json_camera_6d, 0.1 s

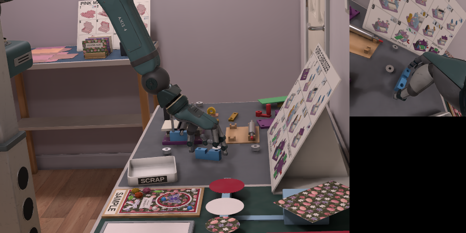R 90 89 1580, 16 89 42, 89 5 -46, 57, tips 15 -2 124, 15 96 126, 6 44 74. Base. Camera 591, -8 -95 -30
{"arm": {"position": [0.090, 0.089, 1.580], "rotation": [0.430, -0.444, 0.786, 0.888, 0.051, -0.457], "gripper": 0.057, "thumb": [0.015, -0.002, 0.124], "index": [0.015, 0.096, 0.126], "middle": [0.006, 0.044, 0.074]}, "base": [0.000, 0.000, 0.000]}

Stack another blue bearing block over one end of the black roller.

{"arm": {"position": [0.090, 0.090, 1.580], "rotation": [0.432, -0.442, 0.786, 0.887, 0.051, -0.459], "gripper": 0.052, "thumb": [0.015, 0.004, 0.124], "index": [0.015, 0.093, 0.125], "middle": [0.006, 0.044, 0.074]}, "base": [0.000, 0.000, 0.000]}
